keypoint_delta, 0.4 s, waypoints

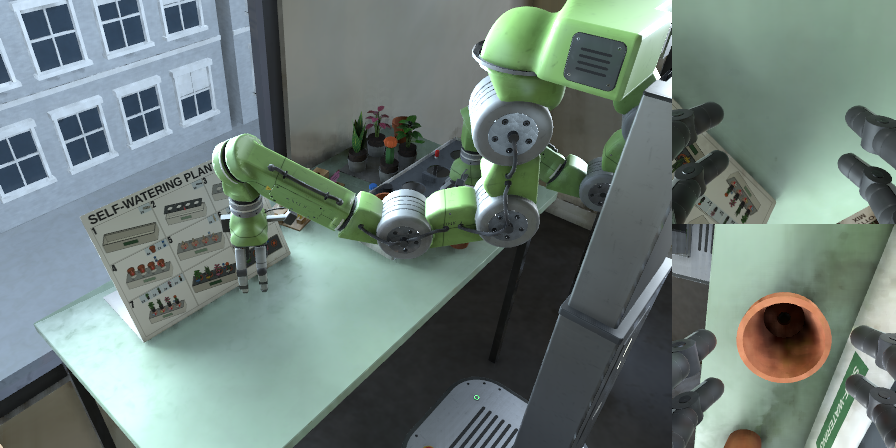R 323 835 1138, 0 100 0, -88 0 47, 86, tips 19 -51 146, 18 51 147, -18 51 147, -18 -51 147. L -164 745 817, 0 100 0, 11 0 -99, 78, tips 18 47 146, 18 -47 147, -18 -47 147, -18 47 147. Base. Camera 1744, 0 61 79, 100 0 0

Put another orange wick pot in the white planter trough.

R500534499487500506511500493t500502501i500497500m500497500r500505500 L500500500499500505500500496i500500500m500500500r500500500 B500500500
